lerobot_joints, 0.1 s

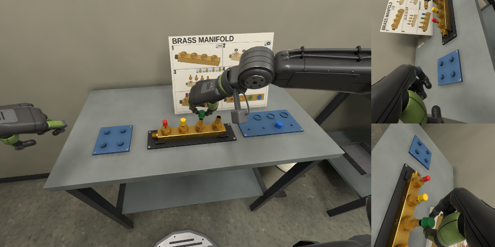R joints 114 50 -107 120 84 -47 -1, 457 -105 1005, 32 -11 -94, 34 94 0, 8, tips 15 30 124, 15 61 125, 7 45 62, -10 42 56, -22 42 50. L joints 50 95 -37 128 100 -57 -32, 389 327 1021, 32 19 -93, -50 86 0, 22, tips 17 -21 106, 17 -73 107, 6 -43 74, -10 -40 66, -21 -39 60. Torso joints 379. Base. Head -7 47. Camera 100 -9 1347, 67 -8 -74, -12 -99 0
{"right_j1.pos": 113.6, "right_j2.pos": 49.9, "right_j3.pos": -106.6, "right_j4.pos": 120.4, "right_j5.pos": 84.5, "right_j6.pos": -46.5, "right_j7.pos": -0.7, "right_grip.pos": 8, "right_thumb_x.pos": 15.2, "right_thumb_y.pos": 29.9, "right_thumb_z.pos": 124.2, "right_index_x.pos": 15.4, "right_index_y.pos": 61.0, "right_index_z.pos": 125.5, "right_middle_x.pos": 6.9, "right_middle_y.pos": 44.9, "right_middle_z.pos": 62.5, "right_ring_x.pos": -9.8, "right_ring_y.pos": 42.2, "right_ring_z.pos": 55.9, "right_little_x.pos": -21.9, "right_little_y.pos": 41.9, "right_little_z.pos": 50.5, "left_j1.pos": 50.4, "left_j2.pos": 95.2, "left_j3.pos": -36.6, "left_j4.pos": 128.0, "left_j5.pos": 99.6, "left_j6.pos": -56.9, "left_j7.pos": -31.6, "left_grip.pos": 23, "left_thumb_x.pos": 16.8, "left_thumb_y.pos": -21.2, "left_thumb_z.pos": 106.2, "left_index_x.pos": 16.6, "left_index_y.pos": -72.6, "left_index_z.pos": 107.4, "left_middle_x.pos": 6.4, "left_middle_y.pos": -43.2, "left_middle_z.pos": 74.4, "left_ring_x.pos": -9.7, "left_ring_y.pos": -40.1, "left_ring_z.pos": 66.0, "left_little_x.pos": -21.0, "left_little_y.pos": -39.4, "left_little_z.pos": 59.8, "t1.pos": 379.0, "forward.pos": 0.0, "left.pos": 0.0, "turn_left.pos": 0.0, "pan.pos": -7.0, "tilt.pos": 47.3}

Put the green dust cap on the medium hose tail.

{"right_j1.pos": 112.8, "right_j2.pos": 49.8, "right_j3.pos": -106.9, "right_j4.pos": 120.6, "right_j5.pos": 83.0, "right_j6.pos": -46.0, "right_j7.pos": 0.1, "right_grip.pos": 0, "right_thumb_x.pos": 16.0, "right_thumb_y.pos": 41.4, "right_thumb_z.pos": 121.3, "right_index_x.pos": 16.5, "right_index_y.pos": 50.9, "right_index_z.pos": 122.1, "right_middle_x.pos": 6.8, "right_middle_y.pos": 45.2, "right_middle_z.pos": 63.3, "right_ring_x.pos": -9.9, "right_ring_y.pos": 42.4, "right_ring_z.pos": 55.8, "right_little_x.pos": -21.5, "right_little_y.pos": 41.9, "right_little_z.pos": 50.3, "left_j1.pos": 50.4, "left_j2.pos": 95.2, "left_j3.pos": -36.6, "left_j4.pos": 127.9, "left_j5.pos": 99.6, "left_j6.pos": -56.9, "left_j7.pos": -31.6, "left_grip.pos": 23, "left_thumb_x.pos": 16.7, "left_thumb_y.pos": -21.2, "left_thumb_z.pos": 106.2, "left_index_x.pos": 16.8, "left_index_y.pos": -72.8, "left_index_z.pos": 107.3, "left_middle_x.pos": 6.5, "left_middle_y.pos": -43.3, "left_middle_z.pos": 73.7, "left_ring_x.pos": -9.8, "left_ring_y.pos": -40.0, "left_ring_z.pos": 65.9, "left_little_x.pos": -20.8, "left_little_y.pos": -39.5, "left_little_z.pos": 59.9, "t1.pos": 379.0, "forward.pos": -0.1, "left.pos": -0.2, "turn_left.pos": 0.0, "pan.pos": -7.1, "tilt.pos": 47.3}
